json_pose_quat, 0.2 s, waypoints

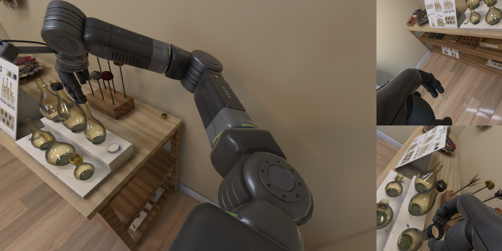R 568 -247 1059, 0 0 -100, 98 -20 0, 27, tips 15 25 124, 24 66 125, 6 68 126, -10 42 59, -21 41 53. L 421 361 1077, 0 -1 -100, -92 38 0, 44, tips 15 -17 124, 24 -77 125, 6 -76 125, -10 -40 66, -21 -39 59. Base. Head -57 40. Camera 82 -71 1337, 36 -65 -67, -84 -54 7
{"right": {"position": [0.568, -0.247, 1.059], "rotation": [0.001, 0.776, 0.631, 0.000], "gripper": 0.027, "thumb": [0.015, 0.025, 0.124], "index": [0.024, 0.066, 0.125], "middle": [0.006, 0.068, 0.126], "ring": [-0.010, 0.042, 0.059], "little": [-0.021, 0.041, 0.053]}, "left": {"position": [0.421, 0.361, 1.077], "rotation": [0.001, 0.555, -0.832, 0.003], "gripper": 0.044, "thumb": [0.015, -0.017, 0.124], "index": [0.024, -0.077, 0.125], "middle": [0.006, -0.076, 0.125], "ring": [-0.010, -0.040, 0.066], "little": [-0.021, -0.039, 0.059]}, "base": [0.000, 0.000, 0.000], "head": [-1.000, 0.690]}

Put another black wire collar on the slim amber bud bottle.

{"right": {"position": [0.569, -0.247, 1.058], "gripper": 0.012, "thumb": [0.015, 0.027, 0.123], "index": [0.023, 0.066, 0.125], "middle": [0.006, 0.066, 0.125], "ring": [-0.010, 0.041, 0.062], "little": [-0.021, 0.040, 0.055]}, "left": {"position": [0.422, 0.361, 1.077], "ring": [-0.010, -0.040, 0.065]}}
